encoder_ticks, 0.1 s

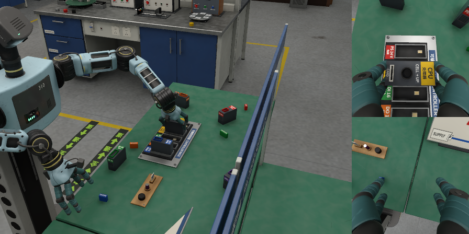R joints -22 125 21 131 94 -47 134, 449 -237 158, 39 11 -91, 26 -96 0, 102, tips 19 -60 131, 19 59 131, -19 59 131, -19 -59 131. L joints 93 47 -106 85 -111 95 39, 532 376 76, 0 51 -86, 100 1 0, 83, tips 18 49 131, 19 -50 131, -19 -50 132, -19 50 132. Torso joints 646. Base. Camera 1017 -835 939, -31 78 -54, 93 37 -1
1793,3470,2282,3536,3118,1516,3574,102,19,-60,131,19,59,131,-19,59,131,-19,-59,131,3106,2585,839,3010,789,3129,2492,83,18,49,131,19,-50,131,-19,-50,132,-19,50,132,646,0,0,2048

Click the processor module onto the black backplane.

1792,3472,2284,3535,3120,1516,3573,103,19,-59,132,19,59,131,-19,59,131,-19,-59,131,3097,2581,836,3004,787,3119,2494,68,18,18,128,19,0,122,-19,-1,123,-19,1,123,646,0,0,2048
